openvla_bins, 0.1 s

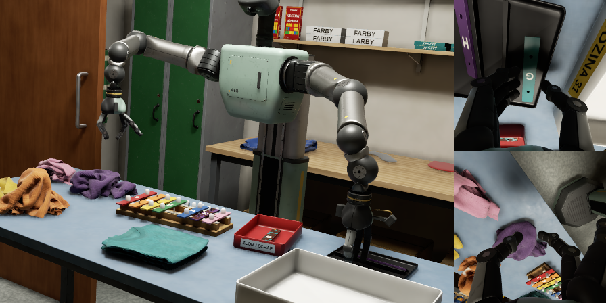R -437 -61 2201, -8 98 19, 93 0 38, 24, tips 0 -22 145, 23 102 129, 0 20 147, -23 102 129. L 322 272 1492, -7 98 21, -47 16 -87, 34, tips 0 27 145, 23 -25 147, 0 -25 146, -23 -25 147. Base. Camera 1380, 8 -98 -19

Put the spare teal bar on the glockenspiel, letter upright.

128 128 128 128 128 128 49 128 128 128 128 128 128 128 128 128 128 128 128 127 133 131 128 128 128 63 128 125 128 128 130 128 128 130 128 128 130 128 128 128 128
